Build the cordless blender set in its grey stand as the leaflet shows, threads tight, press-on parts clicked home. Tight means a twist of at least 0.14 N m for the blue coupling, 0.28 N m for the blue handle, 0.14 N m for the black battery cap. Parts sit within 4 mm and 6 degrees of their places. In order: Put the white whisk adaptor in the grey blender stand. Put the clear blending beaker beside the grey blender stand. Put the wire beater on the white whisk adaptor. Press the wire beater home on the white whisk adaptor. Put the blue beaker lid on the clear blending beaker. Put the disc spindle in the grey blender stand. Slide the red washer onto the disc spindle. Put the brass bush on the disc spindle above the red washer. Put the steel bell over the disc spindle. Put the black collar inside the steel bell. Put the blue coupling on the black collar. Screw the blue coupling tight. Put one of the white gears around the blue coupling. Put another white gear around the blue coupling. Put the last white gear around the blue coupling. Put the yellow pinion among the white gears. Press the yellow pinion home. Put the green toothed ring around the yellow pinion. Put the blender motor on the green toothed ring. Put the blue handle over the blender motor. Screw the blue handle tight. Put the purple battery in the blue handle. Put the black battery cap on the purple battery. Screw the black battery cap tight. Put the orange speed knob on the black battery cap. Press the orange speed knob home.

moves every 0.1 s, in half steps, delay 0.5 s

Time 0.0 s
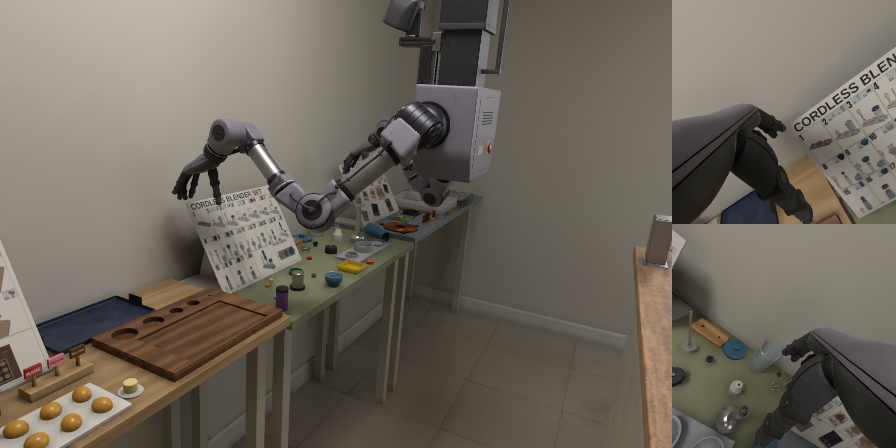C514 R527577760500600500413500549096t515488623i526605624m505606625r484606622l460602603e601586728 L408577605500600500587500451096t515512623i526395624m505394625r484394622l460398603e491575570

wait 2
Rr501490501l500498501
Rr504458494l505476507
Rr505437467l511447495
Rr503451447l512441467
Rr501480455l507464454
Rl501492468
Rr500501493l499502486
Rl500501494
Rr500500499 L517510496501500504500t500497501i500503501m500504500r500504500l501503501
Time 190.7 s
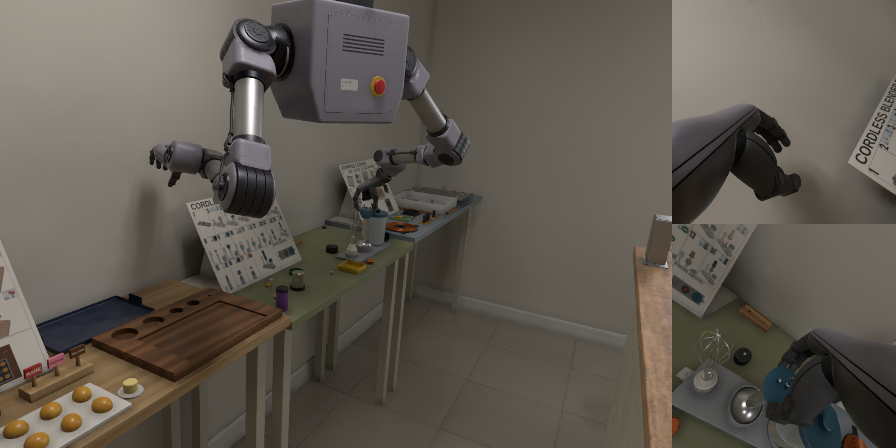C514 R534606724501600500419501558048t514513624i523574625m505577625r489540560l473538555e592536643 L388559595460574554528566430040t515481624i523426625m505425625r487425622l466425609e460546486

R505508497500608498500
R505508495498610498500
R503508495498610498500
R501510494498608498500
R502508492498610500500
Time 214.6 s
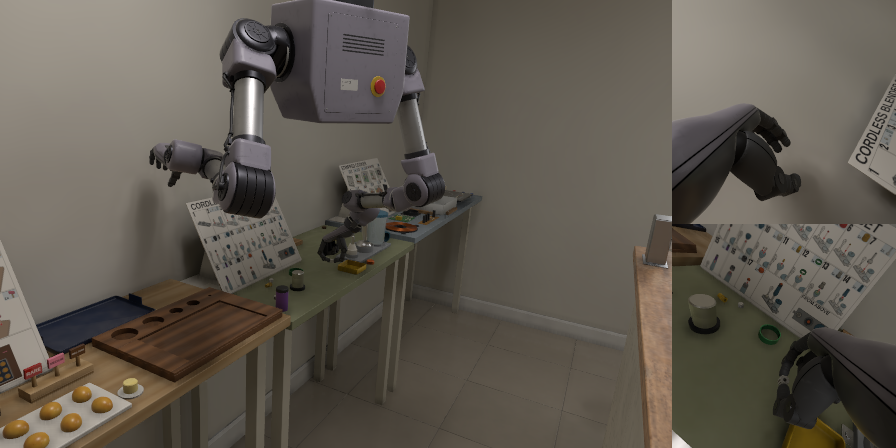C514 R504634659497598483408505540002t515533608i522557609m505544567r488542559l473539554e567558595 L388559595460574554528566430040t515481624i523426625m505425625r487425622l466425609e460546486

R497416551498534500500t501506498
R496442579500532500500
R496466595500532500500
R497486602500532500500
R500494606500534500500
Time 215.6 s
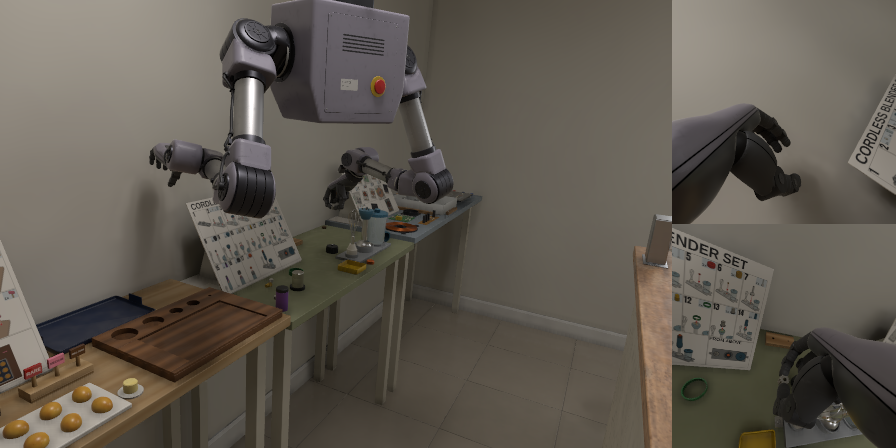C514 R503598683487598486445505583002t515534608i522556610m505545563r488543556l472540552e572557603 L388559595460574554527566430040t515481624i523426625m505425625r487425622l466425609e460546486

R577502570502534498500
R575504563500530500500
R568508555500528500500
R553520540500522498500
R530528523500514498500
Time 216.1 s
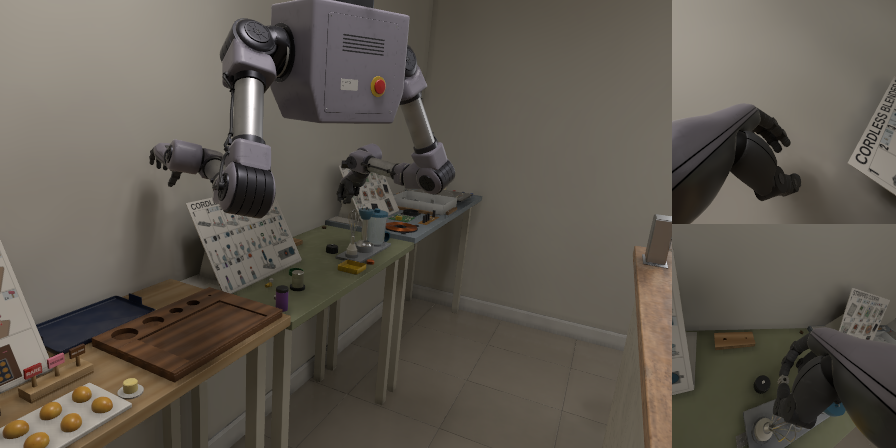C514 R514598708484598491473505596002t515534608i522556610m505545563r488543556l472540552e577554622 L388559595460574554527566430040t515481624i523426625m505425625r487425622l466425609e460546486

R514522511
R503506503502502500500
hold
hold
R500502500
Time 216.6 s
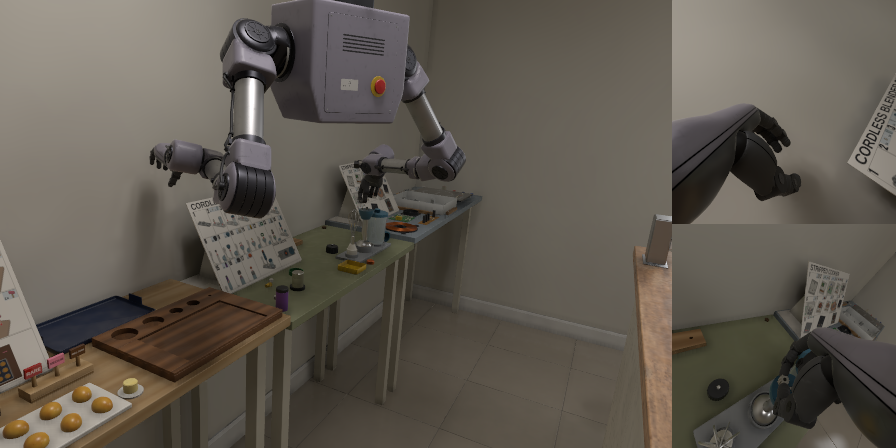C514 R531601723483598494497505600002t515534608i522556610m505545563r488543556l472540552e587545632 L388559595460574554528566430040t515481624i523426625m505425625r487425622l466425609e460546486

R500504500
R500506500
R500506500
R500506502
R500506502
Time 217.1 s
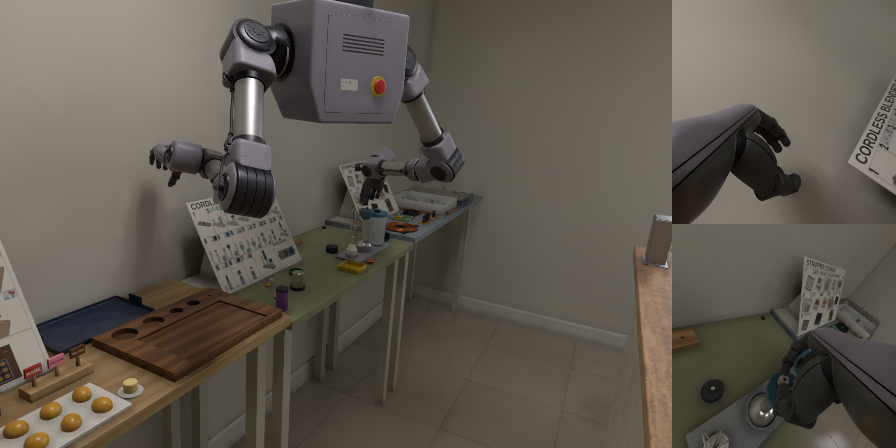C514 R532603723482598496499504600002t515534608i522556610m505545563r488543556l472540552e586546632 L388559595460574554527566430040t515481624i523426625m505425625r487425622l466425609e460546487

R500506500
hold
R502504500
R500504500
R500504500
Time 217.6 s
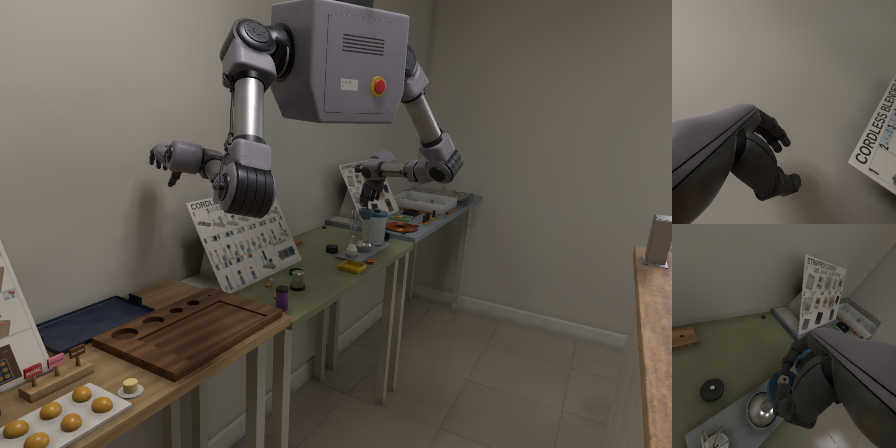C514 R532604724482598496499504600002t515534608i522556610m505545563r488543556l472540552e585546632 L388559595460574554528566430040t515481624i523426625m505425625r487425622l466425609e460546487

R500506500
R500508498
R498508500
R500506500
hold
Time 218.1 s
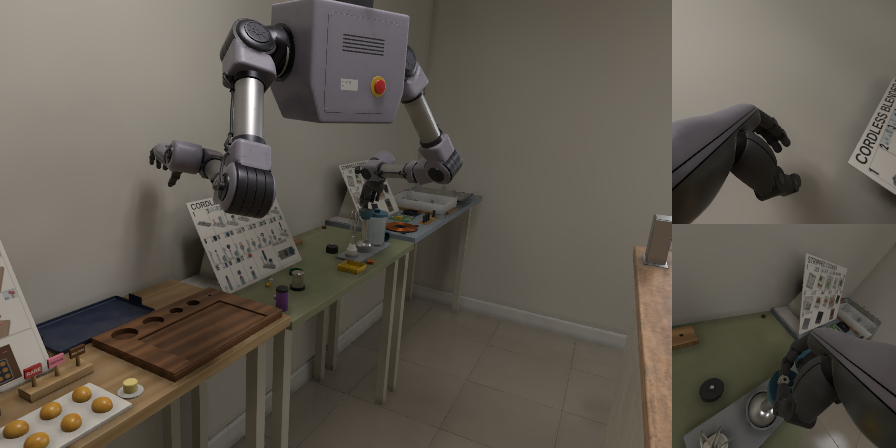C514 R532605724482598496499504600002t515534608i522556609m505545563r488543556l472540552e584547632 L388559595460574554528566430040t515481624i523426625m505425625r487425622l466425609e460546487

hold
hold
Rt501504499i500495497l500500499
Rt500501500i500498499l500500499
Rt500499500i500501500l500500501
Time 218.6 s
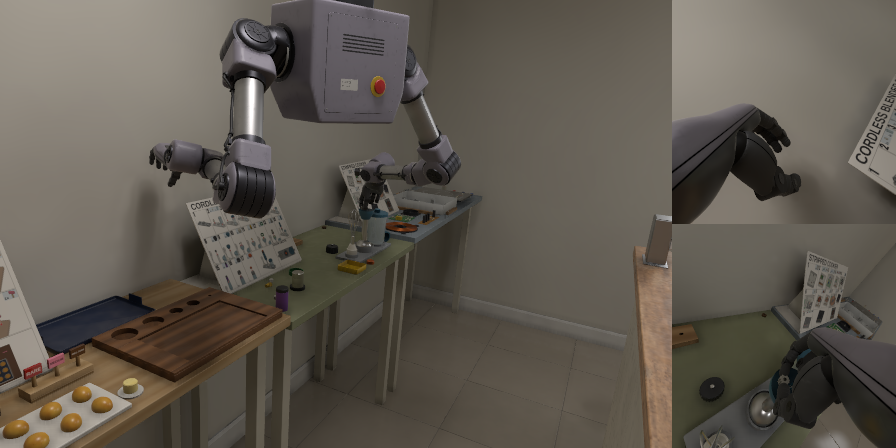C514 R532607724482598496499504600002t515534608i522556610m505545563r488543556l472540552e583548631 L388559595460574554528566430040t515481624i523426625m505425625r487425622l466425609e460546487

Rl500500501
Rt500499500i500501500
Ri500501500
Rt500498500i500502500
hold
Rt500499500i500502500m500499503r500499502l500499502
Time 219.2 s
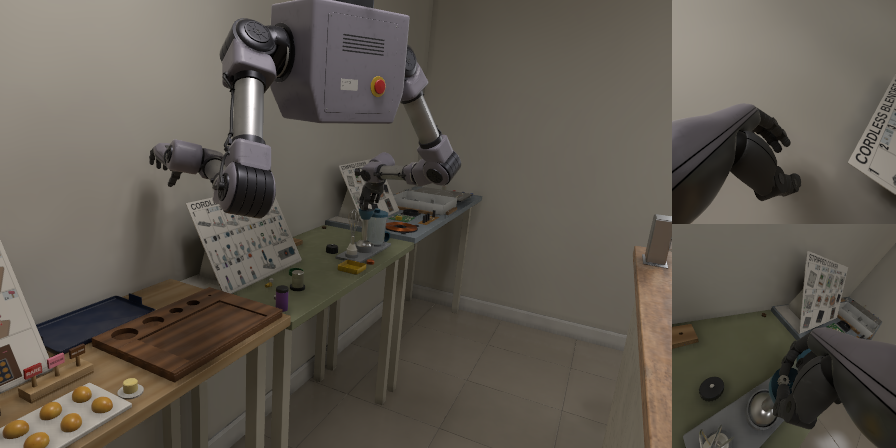C514 R532607724482598496499504600004t515533608i522557610m505545563r488543556l472540552e583548631 L388559595460574554528566430040t515481624i523426625m505425625r487425622l466425609e460546487

Rt500501500m500500506r500499505l500499504
R500496500m500499507r500499505l500499505
R500468498500506500500m500500506r500499505l500499504
R499436494500512500500t500499500i500502500m500500505r500499505l500499503
R496418472500524500500t500497500i500504500r500499504l500499502
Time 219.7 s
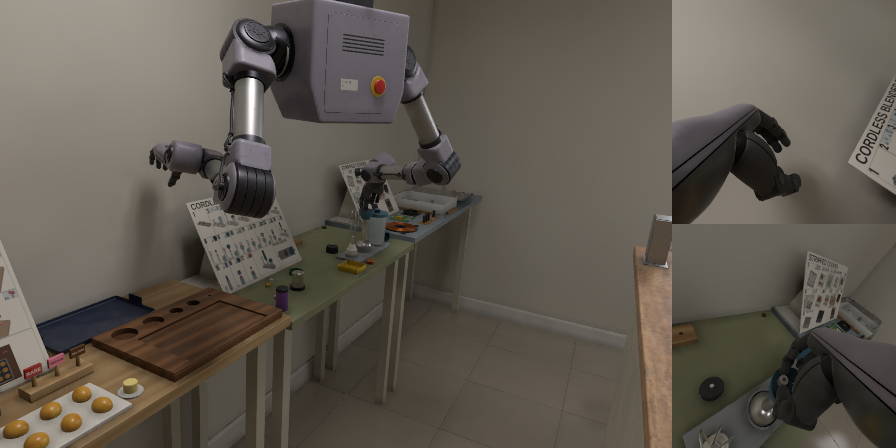C514 R532607724482598496499504600007t515531608i522560610m505544563r488543556l472540552e583548631 L388559595460574554528566430040t515481624i523426625m505425625r487425622l466425609e460546487

R491420447498534500500
R486442419498538500500m500500501l500500501
R484468403500538500500
R484488392500540500500
R483502390498540500500
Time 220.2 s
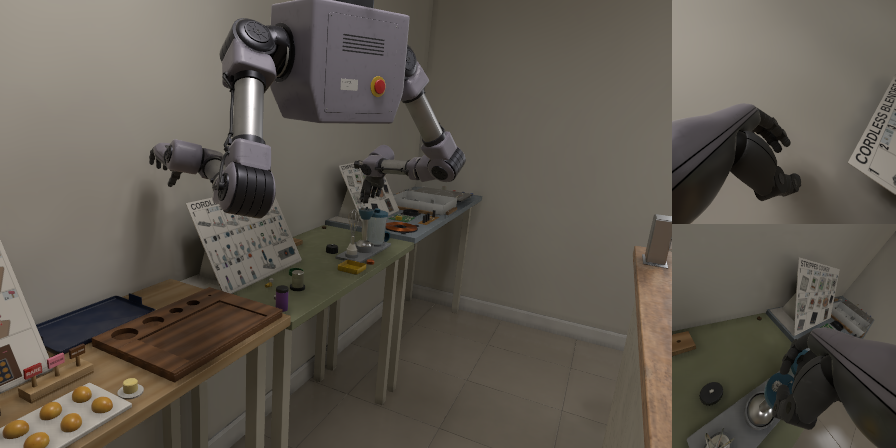C514 R532598723482598497505504600007t515531608i522562610m505544573r489541565l473538558e587545632 L388559595460574554528566430040t515481624i523426625m505425625r487425622l466425609e460546486

R483526398498538500500
R484552411498538500500
R489580434498540500500
R493600458498540500500
R496606481498538500500
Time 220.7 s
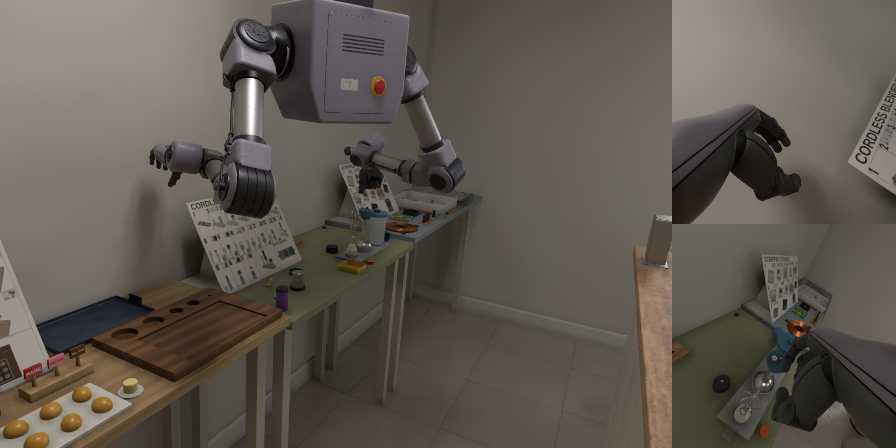C514 R528587700482598504540504592011t515529608i522565610m505544574r489540566l473538559e583551616 L388559595460574554528566430040t515481624i523426625m505425625r487425622l466425609e460546487

R497608493500538500500
R498610498500540498500
R498608498500540500500
R500598500500536500500
R500584500500530500500
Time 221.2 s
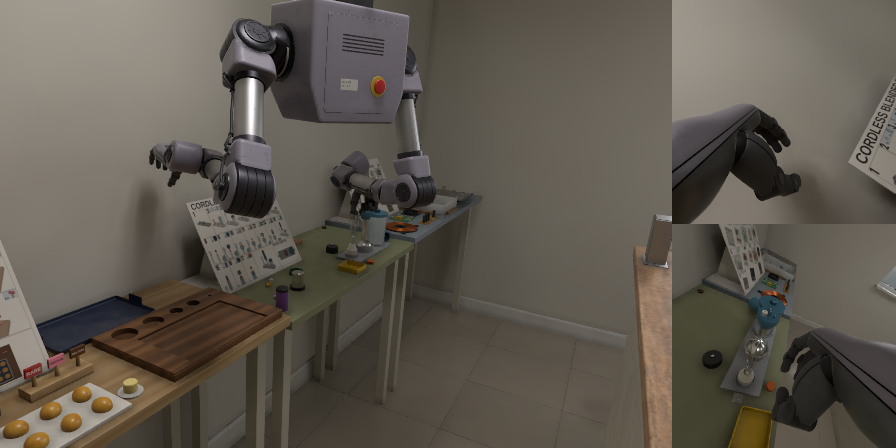C514 R526605682484598509569505572011t515529608i522565610m505544574r489540566l473538559e557560588 L388559595460574554528566430040t515481624i523426625m505425625r487425622l466425609e460546487

R500548500500518500500
hold
hold
hold
R500500500 B500501501
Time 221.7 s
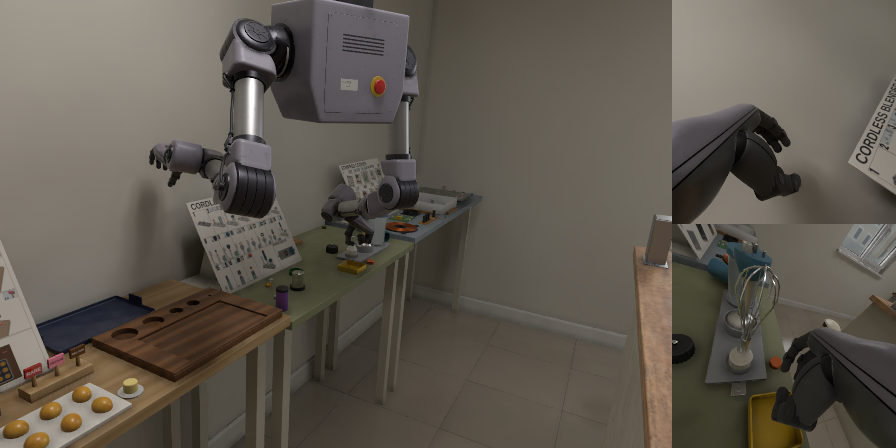C514 R526633682489598514590504544011t515529608i522565610m505544574r489540566l473538559e547563594 L388559595460574554528566430040t515481624i523426625m505425625r487425622l466425609e460546487

B498507508
B495519520
B490533535
B486545548
B484552556
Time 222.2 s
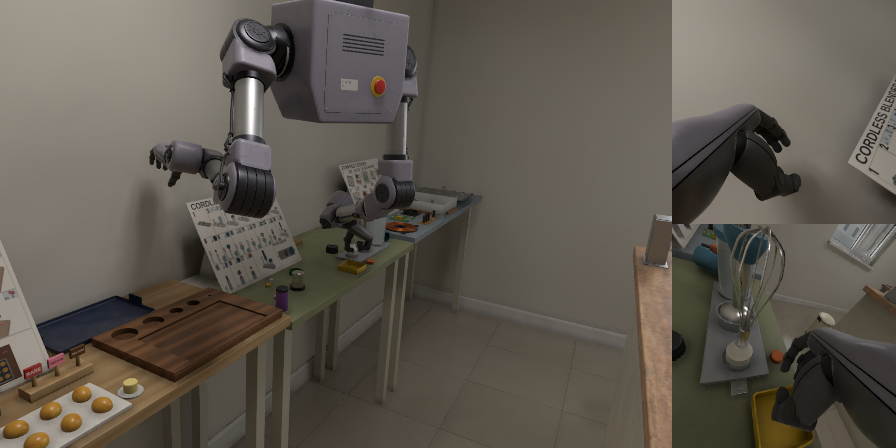C514 R526637682489598514592504539011t515529608i522565610m505544574r489540566l473538559e544563596 L388559595460574554528566430040t515481624i523426625m505425625r487425622l466425609e460546487

B482557562
B481560565
B482558563
B483553558
B486543547
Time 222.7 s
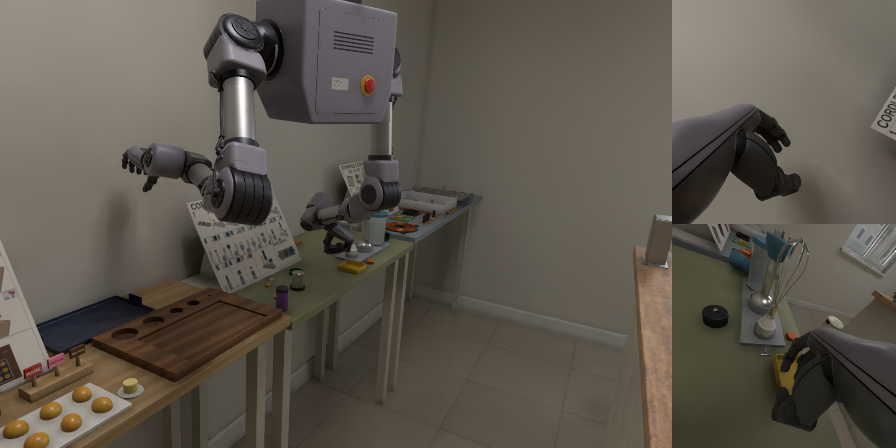C514 R503637671488598513587504550011t515529608i522565610m505544574r489540566l473538559e534563590 L377559569454574549535566433040t515481624i523426625m505425625r487425622l466425609e460546472

B490533535
B495519521
hold
hold
hold
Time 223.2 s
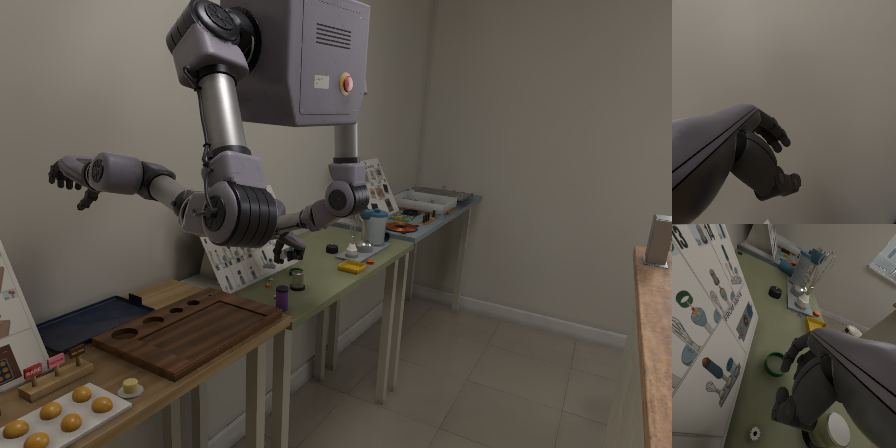C514 R461637639485598509572504569011t515529608i522565610m505544574r489540566l473538559e508563566 L362559510444574537550566444040t515481624i523426625m505425625r487425622l466425609e467545433

hold
hold
hold
R500510500
R498520498
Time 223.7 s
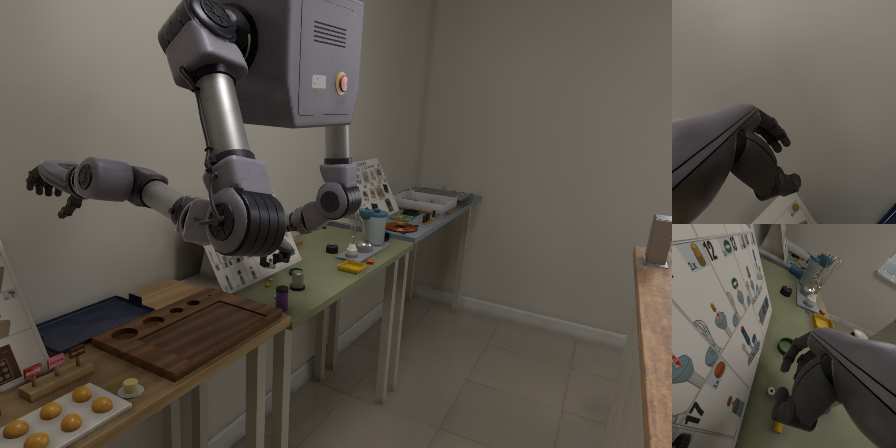C514 R455637634485598509570504572011t515529608i522565610m505544574r489540566l473538559e505563562 L362559501443574534552566446040t515481624i523426625m505425625r487425622l466425609e469546428

R498516498
hold
hold
hold
hold
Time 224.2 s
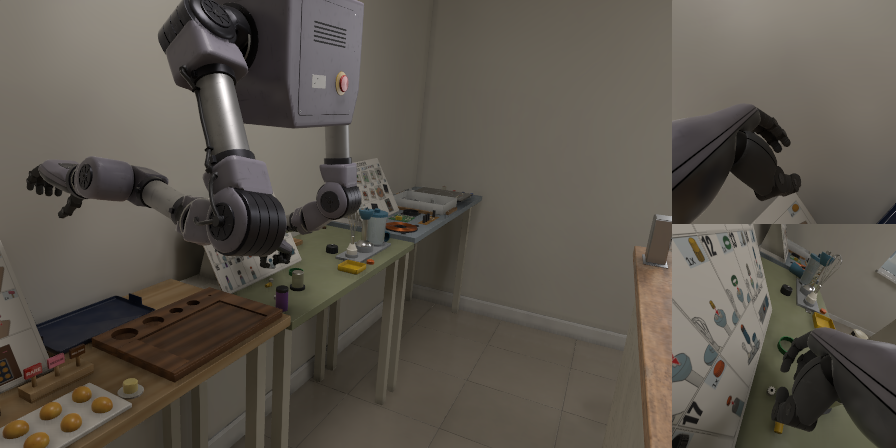C514 R455638634485598509570504572011t515529608i522565610m505544574r489540566l473538559e505563562 L362559501442574534552566446040t515481624i523426625m505425625r487425622l466425609e469546428

hold
R502500502
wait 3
R497518505
R494536509
R496542507
R503540503
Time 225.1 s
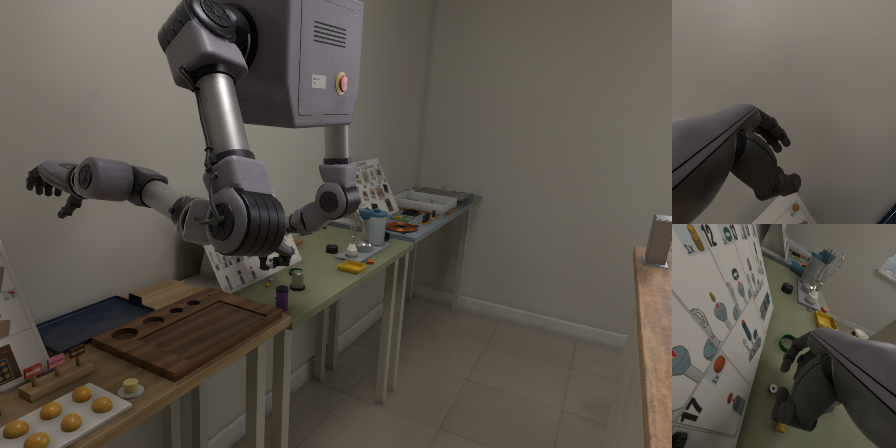C514 R455640634485598509570504572011t515529608i522565610m505544574r489540566l473538559e505563563 L362559501442574534552566446040t515481624i523426625m505425625r487425622l466425609e469546428

R508534500
R507526497
R502514498
hold
hold
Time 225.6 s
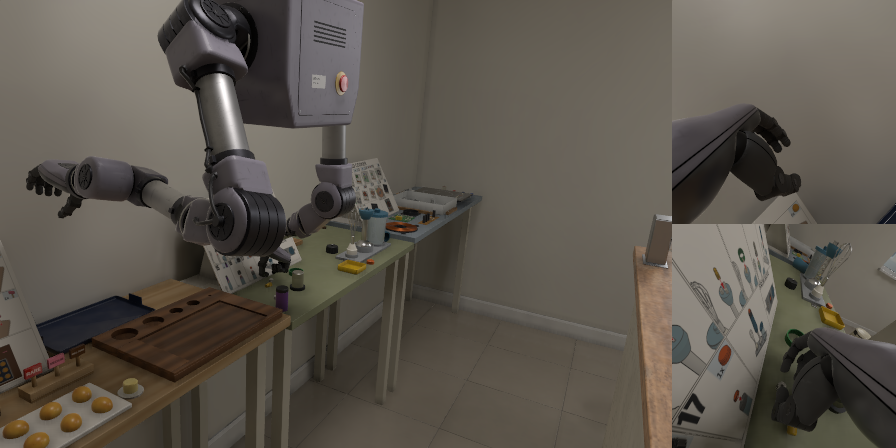C514 R455647635485598509570504572011t515529608i522565610m505544574r489540566l473538559e502564565 L361559501442574534552566446040t515481624i523426625m505425625r487425622l466425609e469546428

Rt501503500i500499500
Rt500506500i499495500
hold
Ri500496500
Ri499496500
Rt500497500i500500501
Rt501499499i500499499m500500499
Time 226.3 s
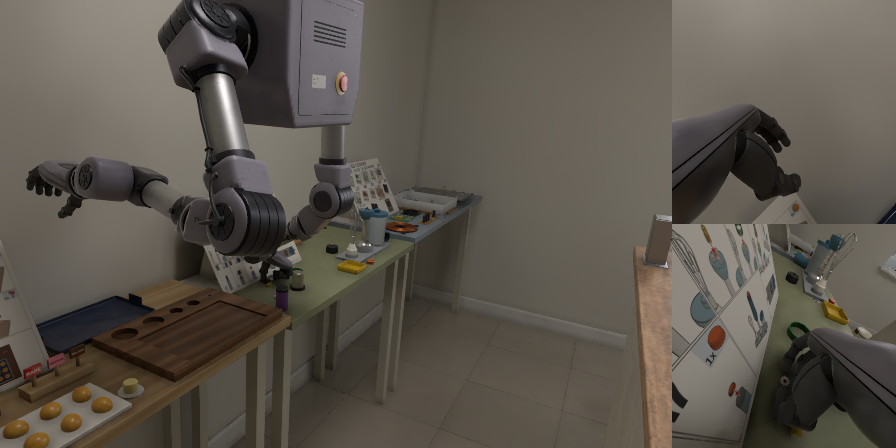C514 R456651635485598509570504572009t515530608i522564609m505544574r489540566l473538559e500564566 L362559501442574534552566446040t515481624i523426625m505425625r487425622l466425609e469546428

Rt501503498i500497498m500500497r500500497l500500497
Rt501506498i500494497
Rm500500497r500500497
Rm500500497r500500497l500500498
Rm500500497l500500498
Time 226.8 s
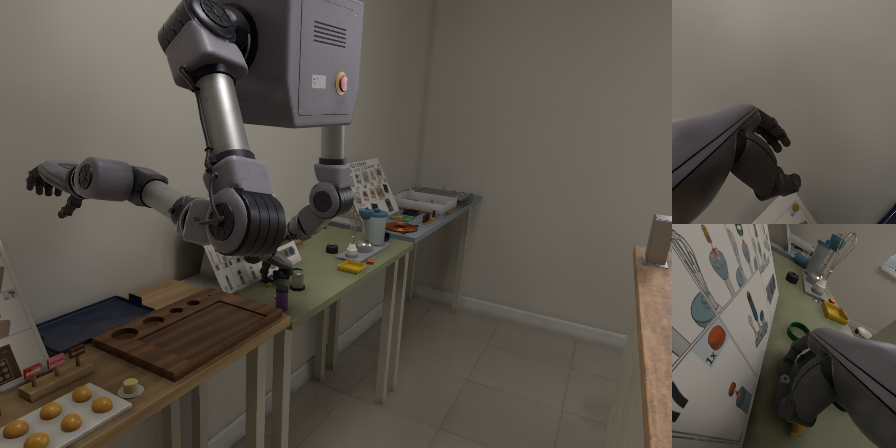C514 R456651635485598509570504572003t515534608i522558609m505544574r489540566l473538559e500564566 L362559501442574534552566446040t515481624i523426625m505425625r487425622l466425609e469546428

Rt501503499i500497499m500500497r500500497l500500498
R500494500t500501500i500498500m500500497l500501498
R500468500500502500500r500501498
R500438498r500501500
R500412498500502500500t501502499m500500501
